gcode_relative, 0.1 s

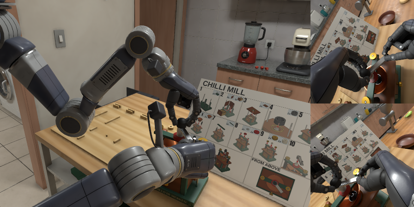R 524 -62 1082, 38 85 -37, 91 -41 0, 0, tips 16 39 124, 16 56 125, 7 45 62, -10 43 56, -22 42 51. L 528 17 1102, 0 -1 -100, -96 27 0, 19, tips 16 -29 124, 24 -64 125, 6 -63 124, -10 -42 56, -22 -42 51. Base. Camera 270 -473 1392, 31 86 -40, 94 -33 3

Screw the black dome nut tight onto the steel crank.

T2 G91 G1 X0.0 Y0.0 Z0.0 A0.0 B0.0 C0.0 S4.3
T2 M100 (thumb) 0.0 1.9 0.0
